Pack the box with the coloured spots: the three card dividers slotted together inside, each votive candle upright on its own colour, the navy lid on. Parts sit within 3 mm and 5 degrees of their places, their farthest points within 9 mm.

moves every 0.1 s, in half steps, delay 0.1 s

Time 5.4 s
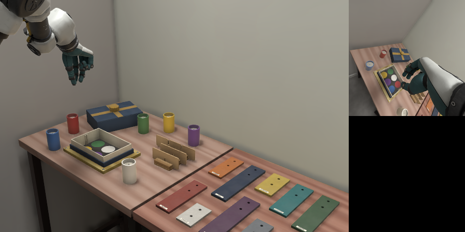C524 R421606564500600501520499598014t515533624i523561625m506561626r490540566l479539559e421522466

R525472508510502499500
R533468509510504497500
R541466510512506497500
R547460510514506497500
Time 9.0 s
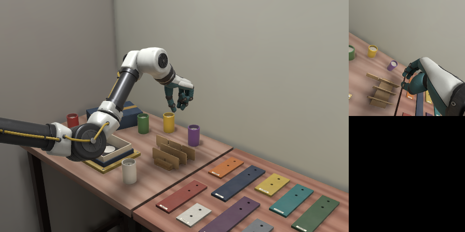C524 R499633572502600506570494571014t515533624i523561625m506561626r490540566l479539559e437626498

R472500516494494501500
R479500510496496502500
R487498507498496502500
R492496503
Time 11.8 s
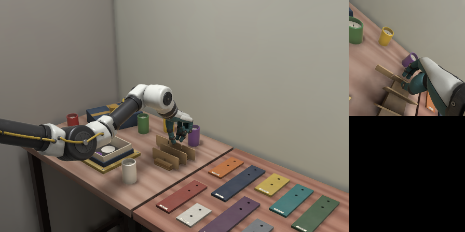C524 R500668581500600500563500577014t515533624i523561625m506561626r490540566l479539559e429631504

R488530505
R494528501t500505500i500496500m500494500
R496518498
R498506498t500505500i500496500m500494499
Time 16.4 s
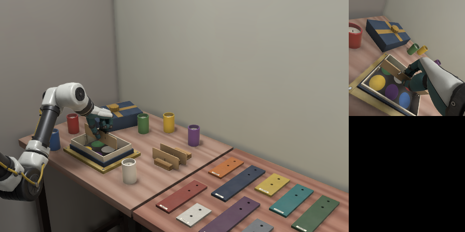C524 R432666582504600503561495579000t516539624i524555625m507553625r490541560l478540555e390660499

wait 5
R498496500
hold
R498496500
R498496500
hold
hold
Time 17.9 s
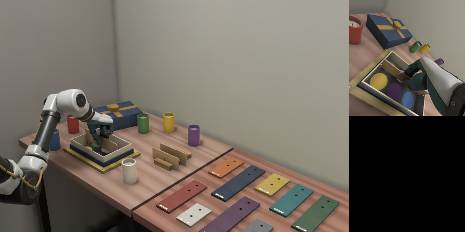C524 R432671583504600503561495579000t515540625i523554625m506553625r490542560l479540555e390662497

R498522500i499492497l500500498
R498518500r499501498l500500498
R496510500r499501498l500501498
hold
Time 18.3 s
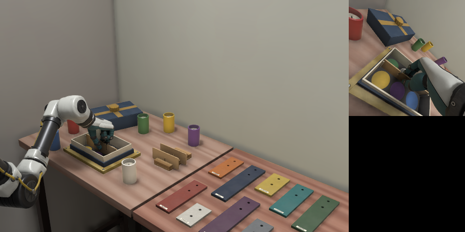C524 R433676583504600503561495579000t516540624i524554625m506553625r490543557l479541552e389663495

R498500498
R498500498
hold
Rt501509497i499496498m500496498
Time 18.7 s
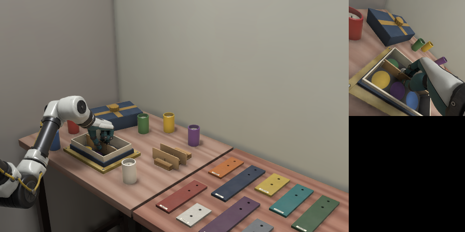C524 R432676583504600503561495579000t516540624i524554625m506553625r490543556l478542551e389663495

R498496498t500501500i499500500m500499500
Rt500498500i500502500m500502500
Rt500496500i500504500m500504500
Rt500494500i500507500m500507500r500499502l500499501
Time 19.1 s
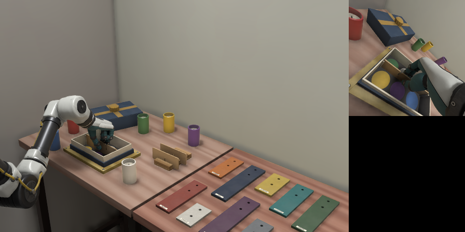C524 R432676583504600503561495579002t516538625i524556625m506554625r490543556l478542551e389663495

Rt500494500m500506500r500500504l500499503
Rt500497500i500502500r500499504l500499503
R496492500r501497504l501498504
R498472500r500498504l501499505
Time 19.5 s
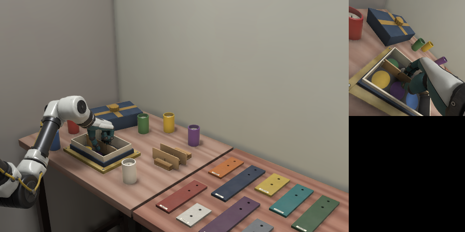C524 R432676583504600503561495579013t515533625i524561625m506561625r490542560l478540554e389663495

R500448498498498502500i500501500r500498503
R506416497496498504500i500501500r500500502l500500502
R517400493495500506500r500500502l500500501
R550416482498502504500l500500501
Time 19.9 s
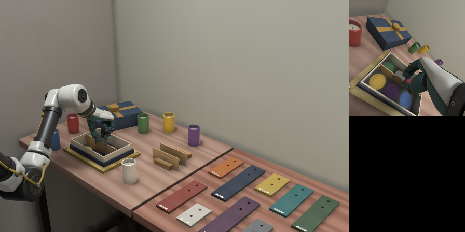C524 R433664582502600501561498579014t515533625i524561625m506561625r490540564l478539559e392660499

R581450467498502502500r500500502
R602476459498502502500
R606488459500502502500
R608496458500504500500
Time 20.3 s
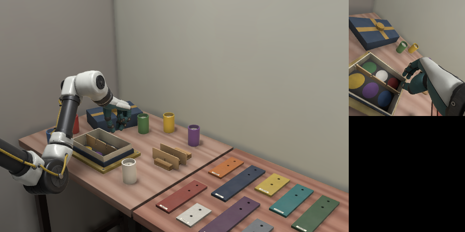C524 R448655577500600500562500579014t515533625i524562625m506561625r490540566l478539559e410653498

R606496459
R606496459
R604498459502502500500
R604506459
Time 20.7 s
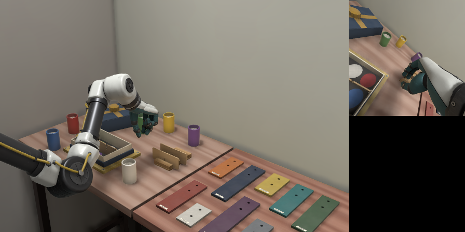C524 R473655568500600500563500578014t515533625i524562625m506561625r490540566l478539559e429645485

R596516462500504498500
R562530476500502498500t500499500
R527538488
R504526496
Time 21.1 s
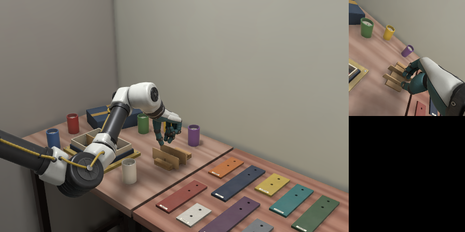C524 R491660562500600500564500577014t515532625i524562625m506561625r490540566l478539559e439638477

R498508498
hold
hold
R494512499
R492528503500502500500
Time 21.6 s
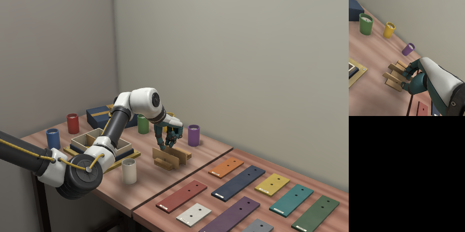C524 R491663562500600500564500577015t515532625i524562625m506561625r490540566l478539559e438639475

R492536501
R496530500t500506500i500496500m500495500
R498520498
Rt500506500i500496500m500495500
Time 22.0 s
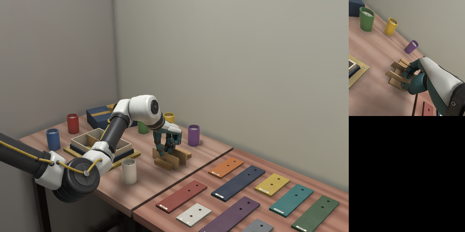C524 R490669562500600500565500576014t515532625i524561625m506561625r490540566l478539559e436642476

R498498498t500506500i500496500m500495500
Rt500505500i500496500m500495500
Rt500502499i500496500m500500499
Ri500495500m500500499
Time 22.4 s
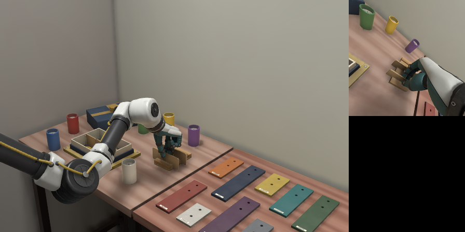C524 R490671562500600500565500576001t515539625i524555625m506554626r490540566l478539559e435642475

Rt500505499i499499500m500497499
Rt500510497i499498498m500494498r500501498l501500499
R498494500t501515496i499497498m499493498r500500497l501500497
R498482500t501514495i499495498m499493497r500500497
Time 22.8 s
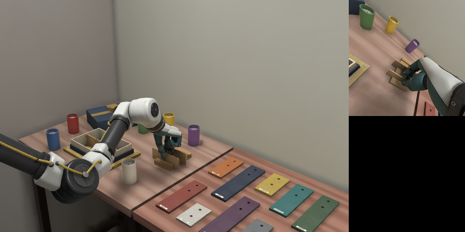C524 R490671562500600500565500576000t515540625i524554625m507554626r490540566l479539559e435642476

R498460498r500500497l501500497
R496432498r500500497
R494406499500498500500r500500497l500500498
R484402503500490500500
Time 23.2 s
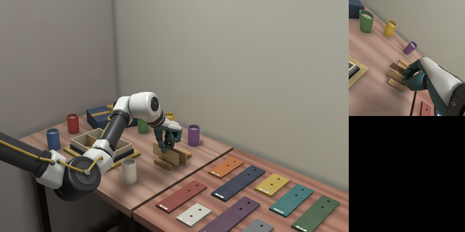C524 R490664562500600500565500576000t515541625i524555625m506554626r490540562l479540556e437640476

R467424507500476500500t501512496r500500497l500500498
R453454510500466500500
R449478511500462500500r500501498l500501498
R445492511500460500500
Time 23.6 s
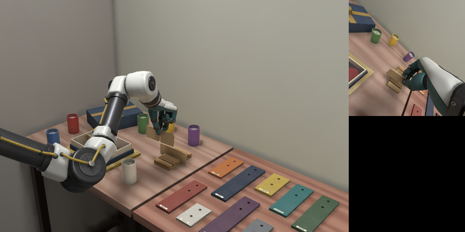C524 R485649564500600500553500585000t515541625i524555625m506554626r491540558l479540553e441635477

R445496511500460500500
R447496511500460500500r499501499l500501499
R447496513500460502500
R447496513502460502500
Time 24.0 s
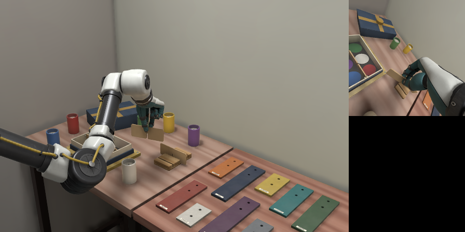C524 R474649566501600500527500596000t515541625i524555625m506554626r490541557l478541552e441635476

R447496511502460500500m500493496r500502499
R447496511500462500500
R447496511500462500500
R445496513500462502500
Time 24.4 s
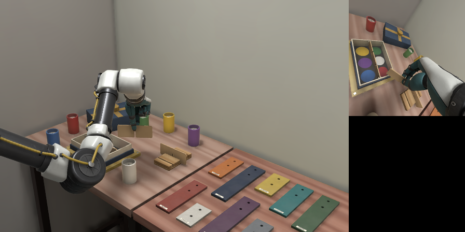C524 R463649569500600500499500600000t515540625i524554625m507553625r490542556l478541551e440636478

R447496511500462502500
R447496511500460500500
R447496511500460500500
R447498511500462500500
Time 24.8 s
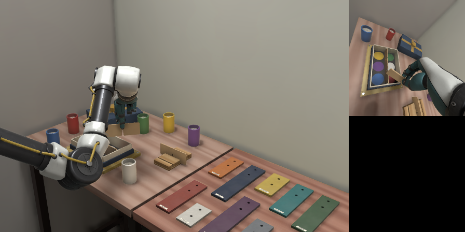C524 R452649572500600500471500596000t515540625i524554625m507553625r490543556l478541551e437637483

R447506511500462500500
R457518510500468500500
R475532506500482500500
R488530501
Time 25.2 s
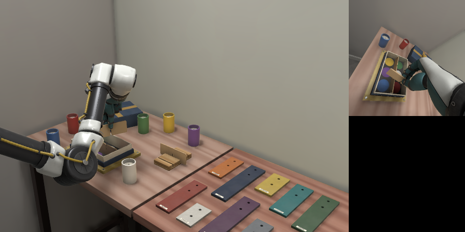C524 R442651574500600500447500585000t515540625i524554625m507553625r490543556l478541551e432640490

R494516497
R498500498500500500500
hold
hold
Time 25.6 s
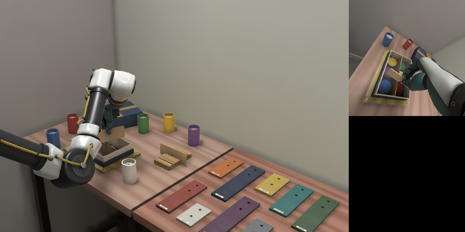C524 R441656574500600500445500583000t515540625i524554625m507553625r490543556l478541551e430642490

R492502503502496502500
R485508509504492504500
R483512512504490504500
R485510513504492504500
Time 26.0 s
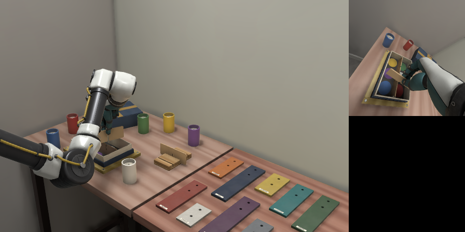C524 R440656575499600501443499582000t515540625i524554625m507553625r490543556l478541551e429642490

R489510507502494502500
R496512502500498500500
R498516498
R498516498500498500500
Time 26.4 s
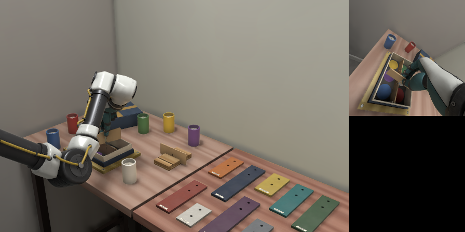C524 R438660578496600502439496579000t515540625i524554625m507553625r490543556l478541551e428643492

R496514498500486500500t501512496m499492496
R496512500500474500500
R498512500500468500500
R498516498500468500500
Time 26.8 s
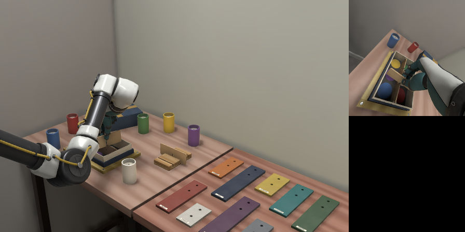C524 R438663577496600502434496575000t516540625i524555625m507553625r490543556l478541551e427643494

R498524498500480500500
R498530498500492500500
R500524496
hold
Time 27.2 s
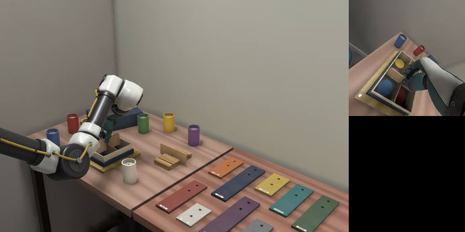C524 R438666578496600502422496562000t516540625i524555625m507553625r490543556l478541551e425642497

R498506496
hold
hold
R498506498498496500500
R498506498498492500500
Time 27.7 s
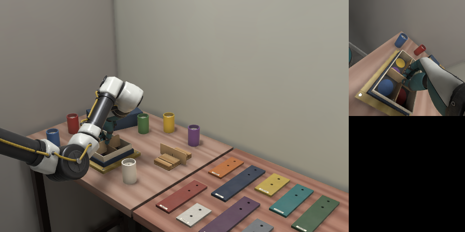C524 R438668578496600502422496562000t516541625i524555625m507553625r490543556l478541551e425642497

hold
hold
hold
R498502496
R498500496t500508497i499495498m499494497
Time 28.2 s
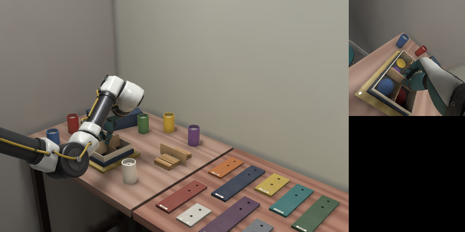C524 R438668578496600501419496559000t516541625i524555626m507553625r490543556l478541551e425641499

R498498496t500503499i500498499m499498499
R498496498t500499500i500501500m500501500
Rt500497500i500503500m500503500
R498494498500502498500t500495500i500505500m501505500
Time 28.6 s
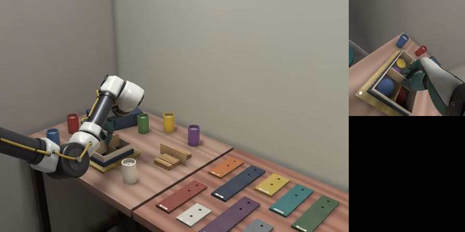C524 R438668578496600501419496559000t516540625i524556626m507554625r490543556l478541551e425641498

R496482498500512496500t499492500i500507500m500507500r500500503l500499502
R492468501499520492500i500503500m499505500r500499503l500498505
R485472509499516494500t499497500r500498507l500499504
R481486514
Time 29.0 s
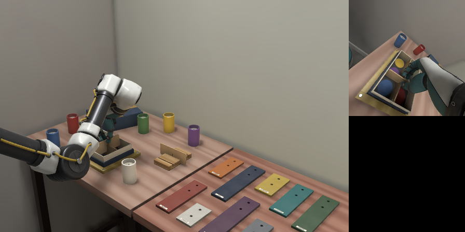C524 R438665578499600501424499565014t515533625i524562625m507561625r490542558l478540554e425642497

R485500513t500501500r500500504l501500502
R492506503r500500502
R498510498r500500502l500500502
R498512498l500500502
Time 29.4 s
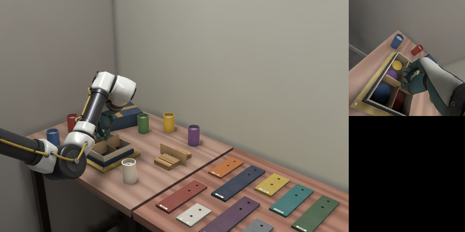C524 R435664580500600500426500567014t515532625i524561625m506561625r490541564l479540557e423643499

R498512498r500499501
Rt500499500
hold
Rl501499501
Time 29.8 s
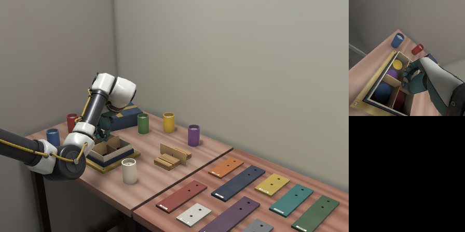C524 R435665580500600500426500567012t515534624i524561625m506561625r490540566l478540559e422643499

Rt500498500
R496506498
R496512498
R496518498
R496522498
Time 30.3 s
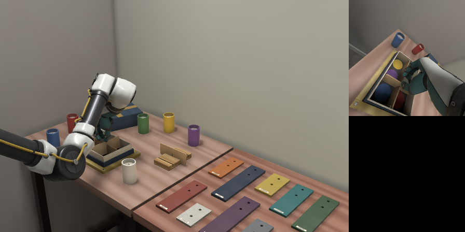C524 R435666580500600500426500567013t515533624i524561625m506561625r490540566l479539560e422643499

R496520498t500499501
hold
hold
hold
R500506496
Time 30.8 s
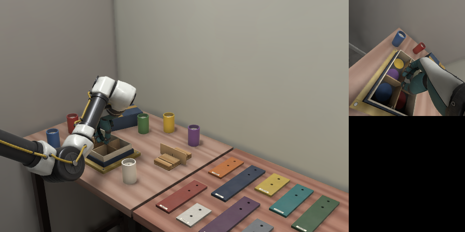C524 R435668580500600500426500567014t515532624i524561625m506561625r490540566l479539560e421644499

hold
R500506496
hold
Rt500498501
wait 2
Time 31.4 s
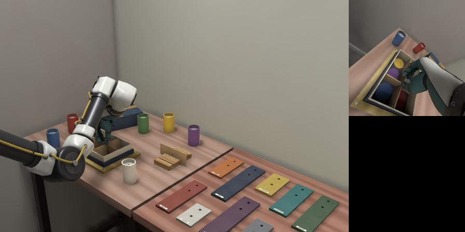C524 R436668580500600500426500567012t515534624i524561625m506561625r490540566l479539560e422644499

R498484496t500497501
R500460496t500496501
R512432495500510500500t500498500
R525422492500520500500t500500499
R539444489500530500500t500501499
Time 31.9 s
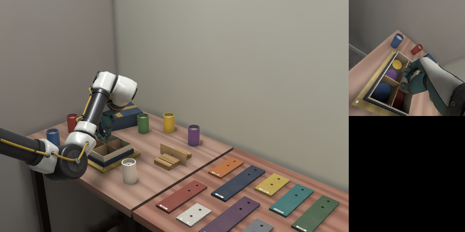C524 R437662579500600500428500569015t515531625i524561625m506561625r490540566l479539560e424642499

R549474490500536500500
R555494489500540500500
R555496491500540500500
R553498489500540500500
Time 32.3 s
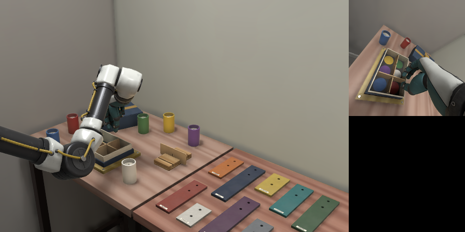C524 R445655578500600500443500582014t515532624i524561625m506561625r490540566l479539560e430639494

R551498489500540498500
R551496489500540498500
R553496489500540498500
R553496489500540500500
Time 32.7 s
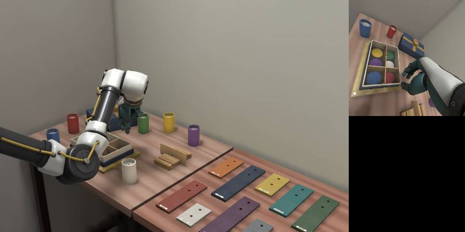C524 R458655576500600500472500596014t515532624i524561625m506561625r490540566l479539560e434638488

R551498489500540500500
R553498489500540498500
R553496489500538498500
R551496491500538500500
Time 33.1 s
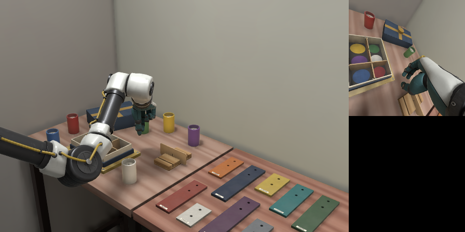C524 R468655574499600500498500600014t515532624i524561625m506561625r490540566l479539560e436637485

R551496491502540500500
R551496489500540498500
R553496489500540498500
R553496491500540498500
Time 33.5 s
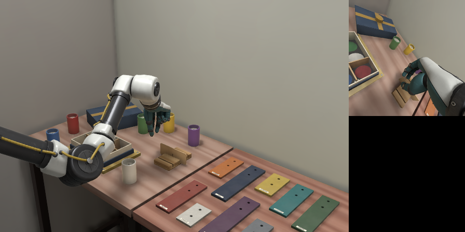C524 R480655572499600500526500597014t515532624i524561625m506561625r490540566l479539560e437636485

R551498489500540498500
R549506488500538498500
R547516490500534500500
R533532493500524500500
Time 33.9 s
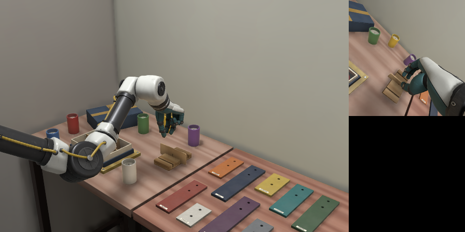C524 R493656570500600500555500584014t515532624i524561625m506561625r490540566l479539560e437635488

R514536495500512498500
R500526496
hold
R496498500500500500500
